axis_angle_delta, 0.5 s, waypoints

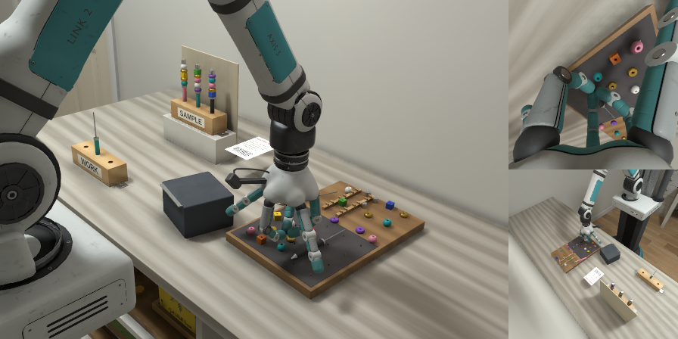R 528 -30 60, 0 0 -100, 100 -5 0, 5, tips 0 -10 133, 113 -37 129, 7 8 133, -7 8 133, -113 -37 129. Base. Camera -110 -565 622, 64 62 -46, 71 -70 3

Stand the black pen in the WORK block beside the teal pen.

position: 0.2 0.9 -2.7; gripper: 0.4; thumb: 0.0 -0.1 0.0; index: 0.0 0.1 -0.1; middle: -0.1 0.0 0.0; ring: 0.1 0.0 0.0; little: 0.1 0.0 0.1
base: 0.0 0.0 0.0
